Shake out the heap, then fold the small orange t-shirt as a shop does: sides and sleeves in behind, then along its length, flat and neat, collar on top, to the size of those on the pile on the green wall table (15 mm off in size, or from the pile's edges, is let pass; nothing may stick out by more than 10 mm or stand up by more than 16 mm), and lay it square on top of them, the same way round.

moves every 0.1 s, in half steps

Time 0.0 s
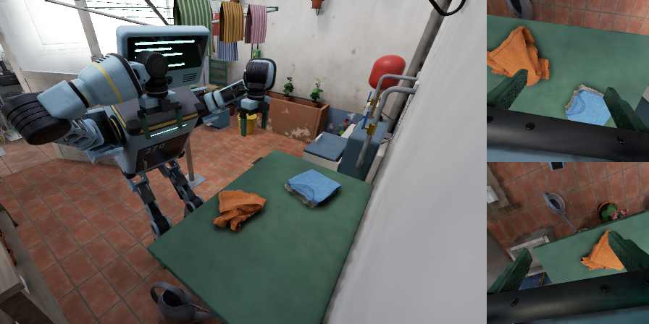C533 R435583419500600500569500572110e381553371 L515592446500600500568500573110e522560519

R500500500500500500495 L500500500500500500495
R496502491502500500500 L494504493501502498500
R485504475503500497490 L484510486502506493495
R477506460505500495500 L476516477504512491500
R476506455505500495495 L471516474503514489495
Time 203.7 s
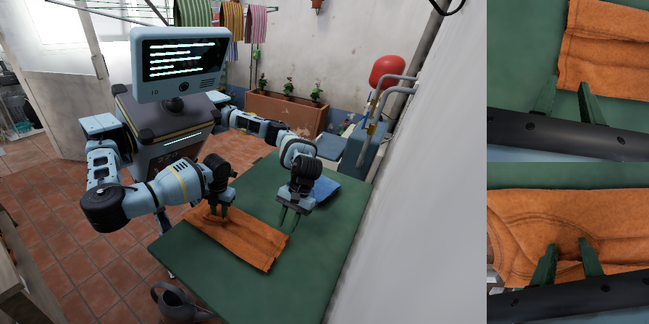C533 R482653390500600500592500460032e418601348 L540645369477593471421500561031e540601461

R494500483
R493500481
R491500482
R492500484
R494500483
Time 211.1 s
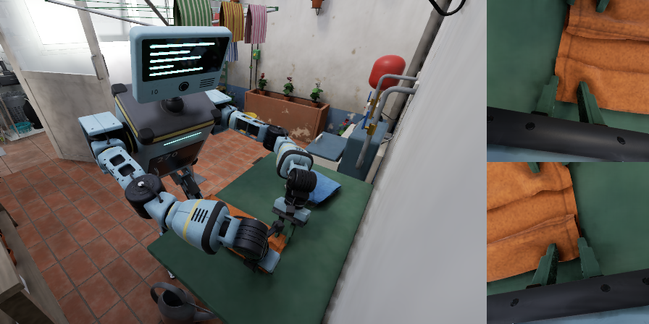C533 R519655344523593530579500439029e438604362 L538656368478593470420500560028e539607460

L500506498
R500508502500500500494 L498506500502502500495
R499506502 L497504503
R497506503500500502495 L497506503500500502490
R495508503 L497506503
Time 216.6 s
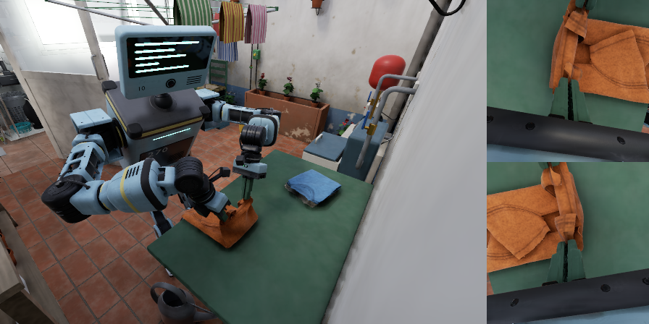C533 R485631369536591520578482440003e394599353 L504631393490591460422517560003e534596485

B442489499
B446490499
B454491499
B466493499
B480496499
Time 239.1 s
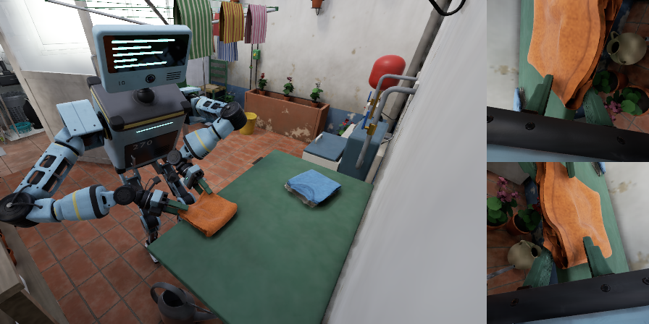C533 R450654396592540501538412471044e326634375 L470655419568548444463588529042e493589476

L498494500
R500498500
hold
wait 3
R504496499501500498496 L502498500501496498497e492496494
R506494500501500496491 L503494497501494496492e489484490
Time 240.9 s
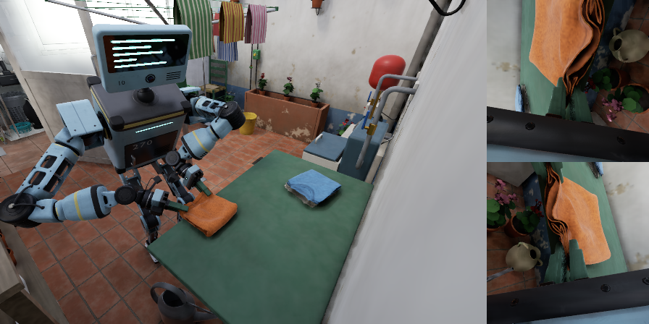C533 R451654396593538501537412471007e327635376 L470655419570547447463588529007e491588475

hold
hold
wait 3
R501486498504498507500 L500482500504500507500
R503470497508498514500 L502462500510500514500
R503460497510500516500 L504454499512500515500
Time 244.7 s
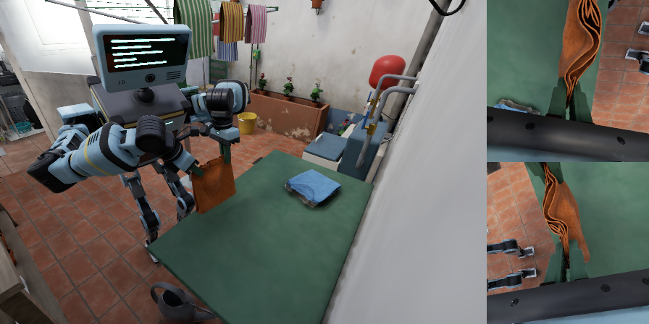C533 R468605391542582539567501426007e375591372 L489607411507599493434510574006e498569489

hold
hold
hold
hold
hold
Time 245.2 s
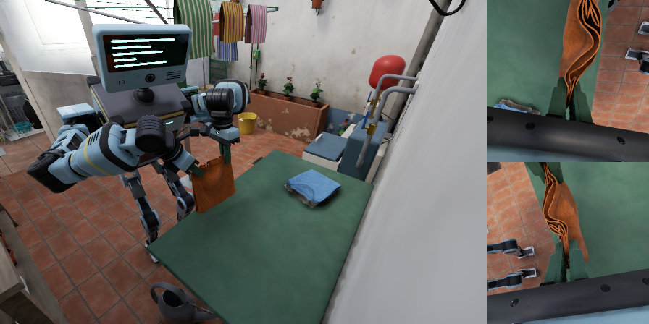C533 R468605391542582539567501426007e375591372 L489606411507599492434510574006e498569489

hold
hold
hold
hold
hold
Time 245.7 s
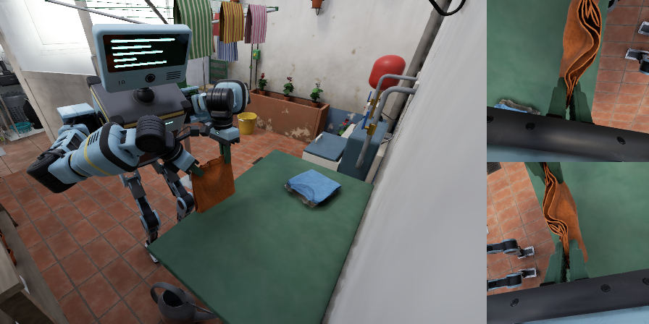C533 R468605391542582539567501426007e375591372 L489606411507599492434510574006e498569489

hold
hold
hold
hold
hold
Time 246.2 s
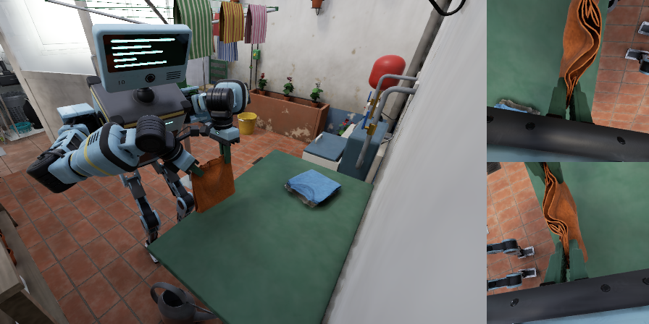C533 R468605391542582539567501426007e375591372 L489606411507599492434510574006e498569489

hold
hold
R500498502500502502500 L502500501
R505494511505508505500 L511496503502508501500
R511490520510516508500 L522492507505516503500
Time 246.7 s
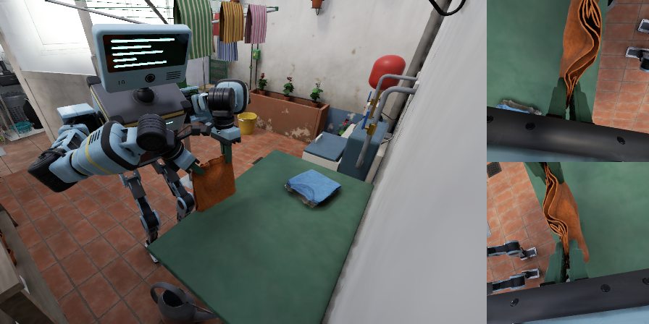C533 R468605392542582539565503424007e375590373 L490606411506600493435510576006e498569489

R515490527513522509500 L529490509505522503500
R516492529513526509500 L534490510505524503500
R515492533510528508500e503486503 L534492510505526503500
R517492535510528506500e503486503 L534494510502528501500
R518492537512528505500e507490504 L534494512502530501500
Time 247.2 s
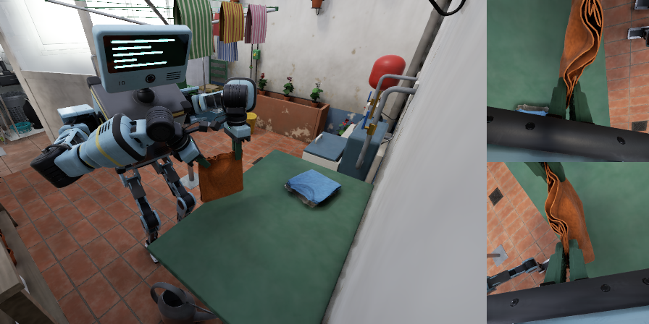C533 R473602401546581537543517411007e377587374 L500604414502600496457505590006e499570490

R521494540511528503500e510490506 L534492512504530501500
R521494540511530503500 L532494510504528501500
R521496540511530503500 L532496510504528499500
R520498538511528503500 L532498510504530499500
R521498540511528501500 L530496511504528501500
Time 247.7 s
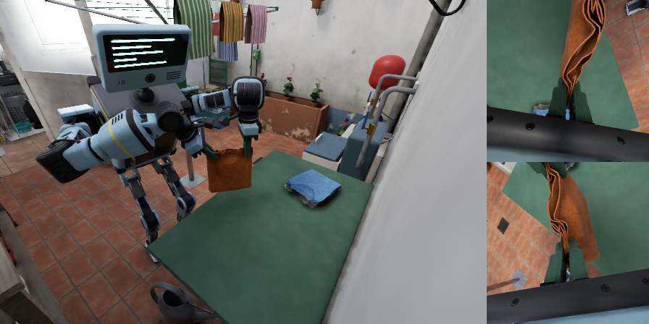C533 R479601412552579532517527405007e380585376 L509603417501600499483501598006e500570491

R520496538511528501500 L525498510504526501500
R520496538511526501500 L525498508504528499500
R520498536510526499500 L523498509504528499500
R520500536510526499500 L523498509504526499500
R520498536510526499500 L521498509504524499500
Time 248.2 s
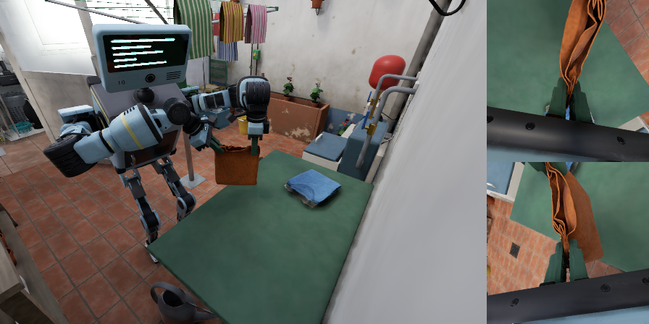C533 R484601422559576525493536407007e384582379 L515602420501600503507497600006e499570490

R522498538510526499500 L521498509506524499500
R522498536510524498500 L518498508506526499500
R522498536510524498500 L518498508504526499500
R523498533510524498500 L518500508504524499500
R524498535510524498500 L517500510503524497500
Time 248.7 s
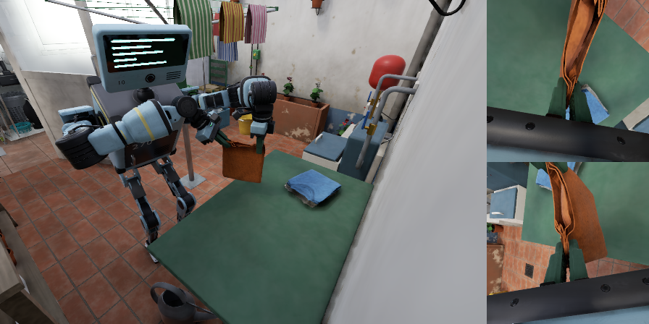C533 R491600432566573518473545415007e390579383 L520602422502600507530493595006e499570489

R523500533510524498500 L515500509503524497500
R521500532507524496500e525480527 L515498509504522499500
R523498531507522496500e523478527 L513498509504522499500
R523498531507520496500e526484528 L513498509503522497500
R522500529507522496500 L513500509503522497500
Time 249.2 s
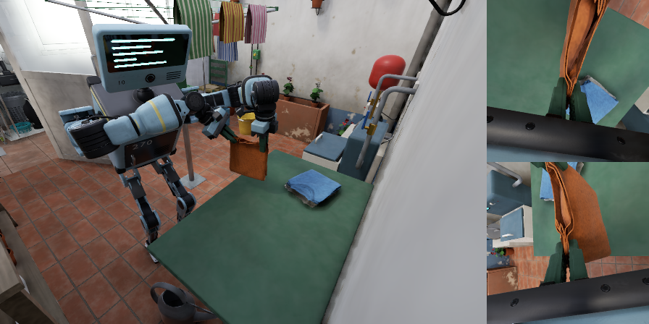C533 R497600440571570508458552425007e397574390 L523601425506599509549490586006e499570490

R520500530505522497500 L511500510503520497500
R520500528505520497500 L511498510501520498500
R520500528505518497500 L509500510501520498500
R520500528505518497500 L509500510503520497500
R519498524505518497500 L508500508503516497500
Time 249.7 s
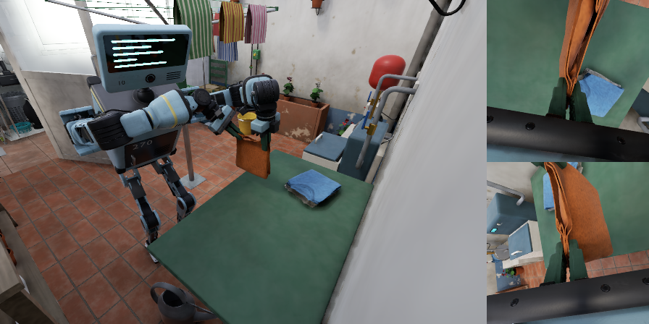C533 R503600447574567498447556437007e404572398 L526601427509599510564486575006e501570492

R510498514 L505500505502510500500
R503500505
R498500500500500500500 L500500498
hold
hold
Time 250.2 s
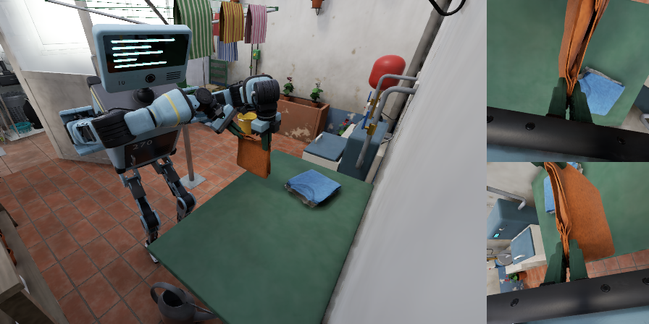C533 R503600448574567496445557439007e406572401 L526601428509599511566486574006e501570493

R500500502
hold
hold
hold
hold
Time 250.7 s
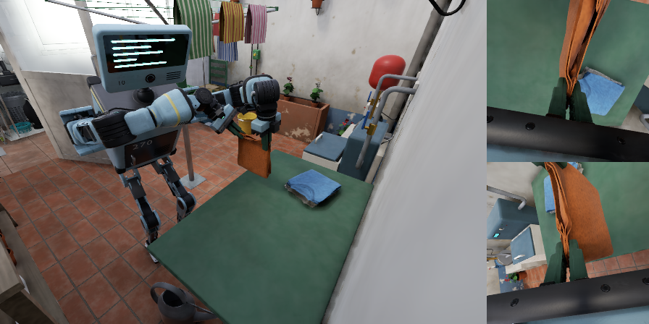C533 R504600449574567496445557439007e406572401 L526601428509599511566486574006e501570493

hold
hold
hold
hold
hold
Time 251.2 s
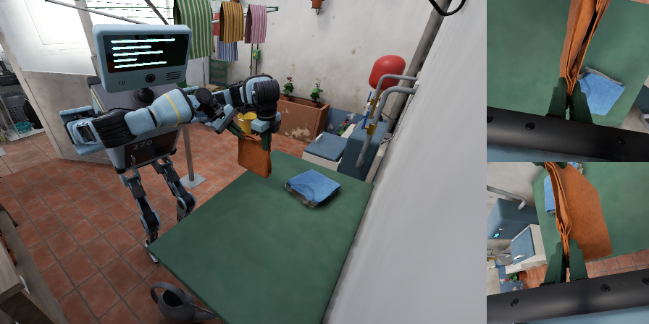C533 R504600449574567496445557439007e406572401 L526601428509599511566486574006e501570493

hold
hold
hold
hold
hold
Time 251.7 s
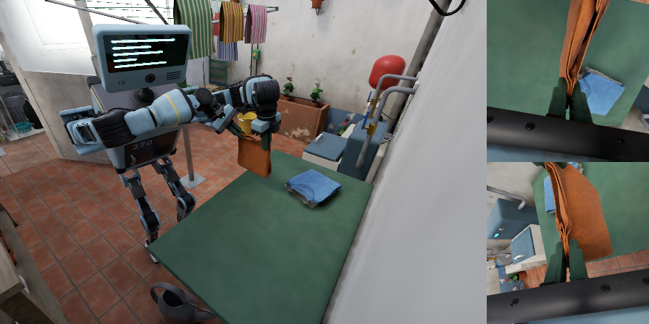C533 R504600449574567496445557439007e406572401 L526601428509599511566486574006e501570493

hold
hold
B501501500
B501504499
B502508498
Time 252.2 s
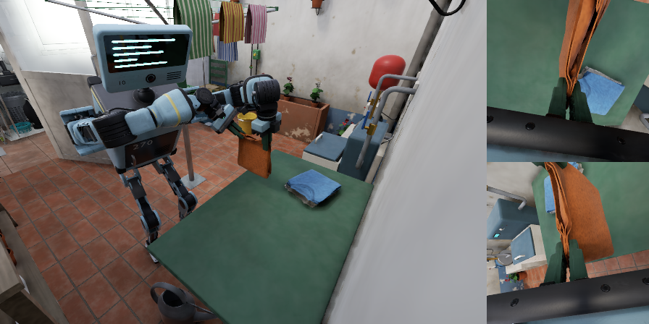C533 R504600449574567496445557439007e406572401 L527601428509599511566486573006e501570493

B504511496
B505514496
B505517495
B506520494
B507523493
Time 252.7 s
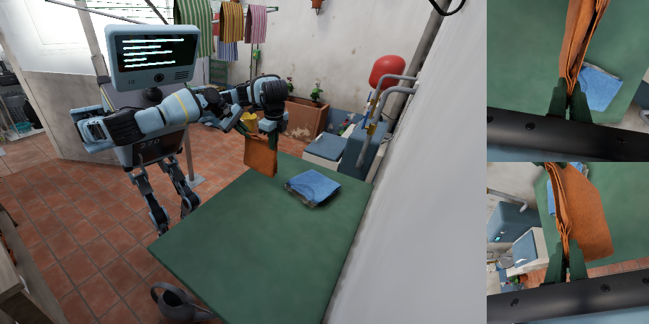C533 R512600450574567495444557440007e412572404 L534601429510599510568486572006e509570494

B508526493
R500502500 B509528492
B510530491
B511532490
B511534490
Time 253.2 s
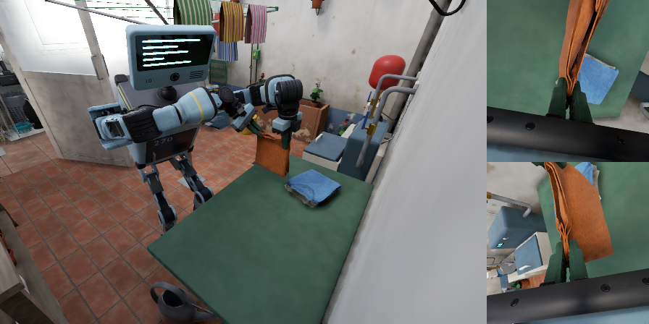C533 R523600452574567492442557442007e423572410 L545601431510599510570486570006e523570497

B511535490
B512537489
B513538489
B513539488
B513539488
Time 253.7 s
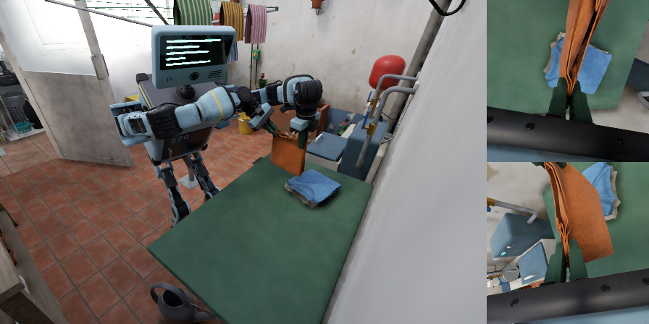C533 R542600455574567489440557445007e439572416 L563602432510599510573486567006e542570499

B513539488
B513540489
B512540489
B512539489
B512537489
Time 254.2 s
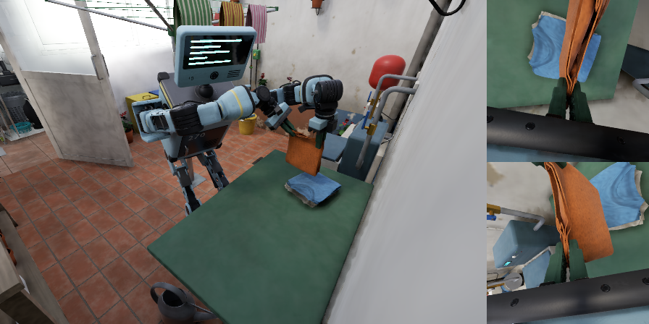C533 R560600458573567486437557447007e455572423 L580601434511599509576486564006e562570501

B512536489
B512535489
B511534490
B510532490
B509530491
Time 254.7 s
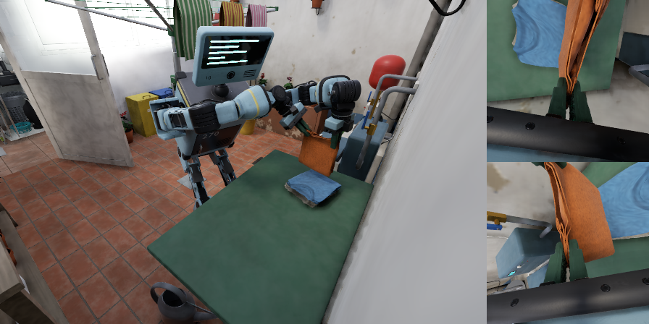C533 R575600458572567483435557450007e469572428 L594602434511599509578486561006e579570502

B509527492
B508525493
B507522493
B506519494
B506516495
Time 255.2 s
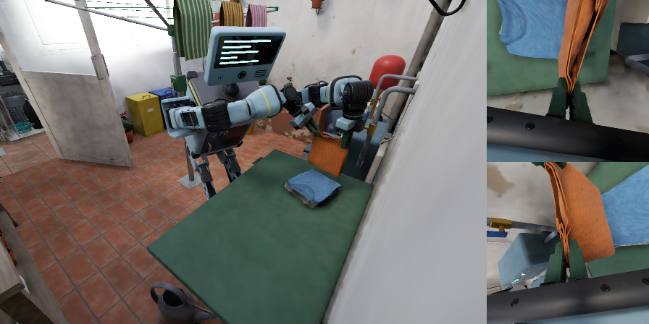C533 R586600459572567481434557451007e479572431 L604601434511599508580486559006e591570502

B505514496
B503511497
B502507498
hold
hold
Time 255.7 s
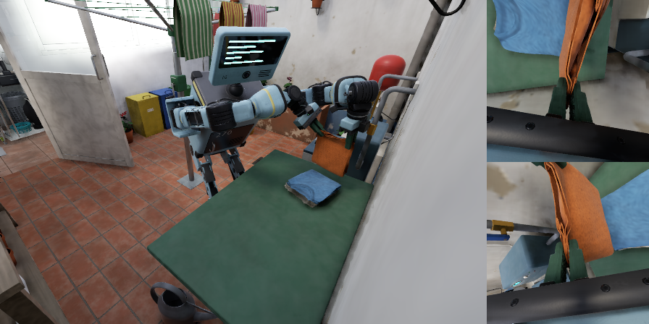C533 R589600459572567481434557452007e483572432 L607601434511599508580486558006e596570502

hold
hold
hold
hold
hold
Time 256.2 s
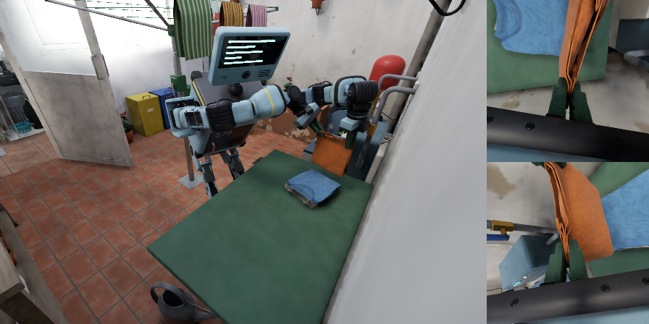C533 R589600459572567481434557452007e483572432 L607601433511599508580486558006e596570502

R500500500 L500500500
hold
R500504500 L500502500
R500512500 L500510498500502500500
R500520498502502500500 L498518499e505502505
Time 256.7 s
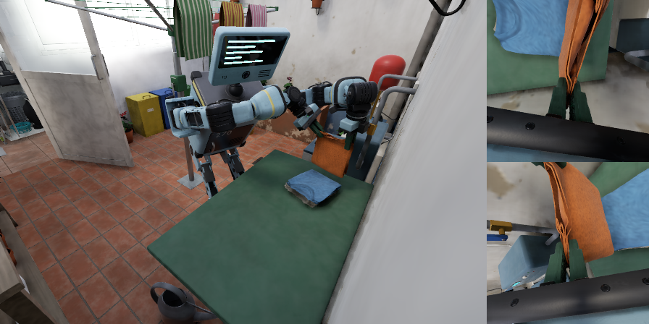C533 R589602458572567481434557452007e483573432 L607603433511599508581486558006e596570502

R500524498 L498524499500502500500e506498507
R498526499 L500526498
R496526499 L497526497
R495526497 L497526497
R495526495 L495526495
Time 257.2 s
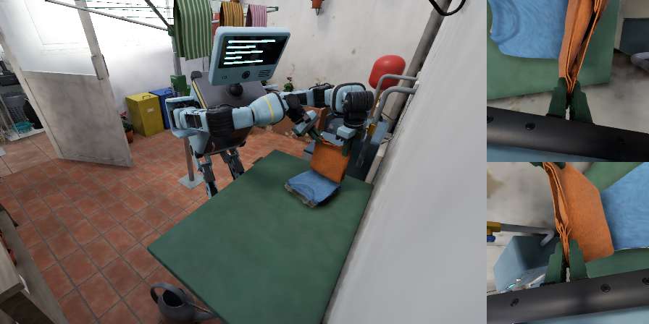C533 R588609458572567481433558453007e483576430 L606610433512599508581486557006e598572503

R493526496 L492526494
R490524494 L492524492
R488524493 L489524490501500498500
R487524489 L487524489
R485524489 L484524487501500498500
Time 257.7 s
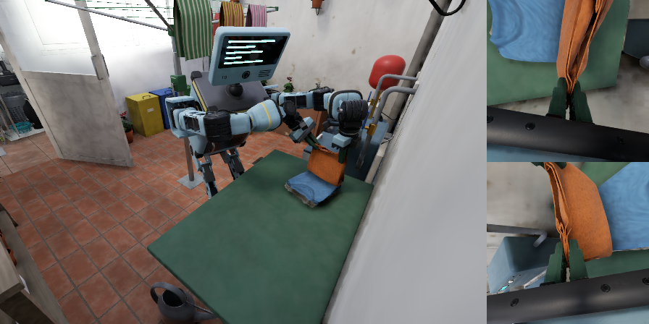C533 R585615455572567480433558453007e481580428 L603617431513599509581484557006e597575502

R484524487500500502500 L484524487
R482524488499500502500e487506489 L482524488
R482524488499500502500e485500489 L482524488501500498500
R485520489e487502491 L485520489
R492510494e495504495 L492512494
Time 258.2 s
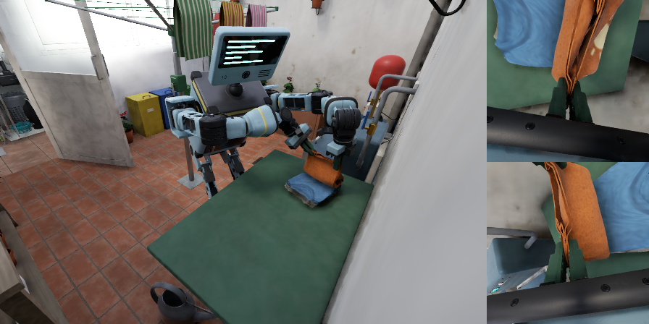C533 R581621452571568480433557452007e477582425 L599623428514598511580482557006e595578498

Re497506497 L500504498
R500500500
hold
hold
hold
R490510494499500502500 L492510494
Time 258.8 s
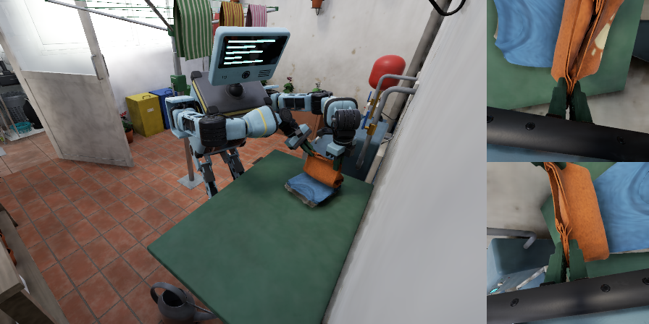C533 R581621452571568480433556452007e477583424 L599623427514598510580482557006e595578498

R482520488 L484520487500502498500
R480528485499500502500 L481526484
R480528485499500504500 L482526486
R478528485497500505500 L482526486501500498500
R478526485 L480526485
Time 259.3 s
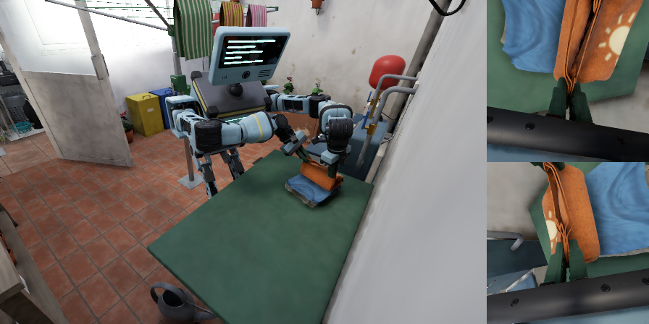C533 R576629448569569478431553451007e473585421 L594630424516598511580481556006e592581495

R477528483499500502500e483504490 L480526485501500498500
R477528483499500504500 L480526485501500498500
R480526485497500505500 L480526485501500498500
R480528485 L480524485501500498500
R479526483499500502500 L481524484
